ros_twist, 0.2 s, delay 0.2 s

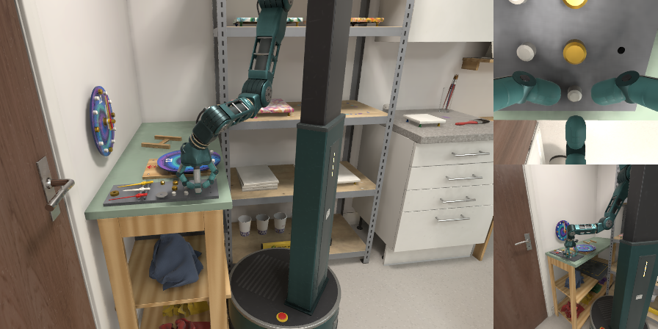R 134 416 882, 0 0 -100, -99 -15 0, 30, tips 0 -23 137, 20 12 137, -20 12 137. Base. Camera -448 1109 1330, 47 -80 -38, -86 -50 0

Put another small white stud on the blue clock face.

twist: {linear: {x: 0.001, y: 0.000, z: -0.032}, angular: {x: 0.00, y: 0.00, z: 0.00}}
gripper: {position: 0.014}
thumb: {thumb_x: 0.000, thumb_y: 0.009, thumb_z: 0.000}
index: {index_x: -0.015, index_y: -0.009, index_z: 0.001}
middle: {middle_x: 0.017, middle_y: -0.007, middle_z: 0.000}
cmd_vel: {linear: {x: 0.000, y: 0.000}, angular: {z: 0.00}}
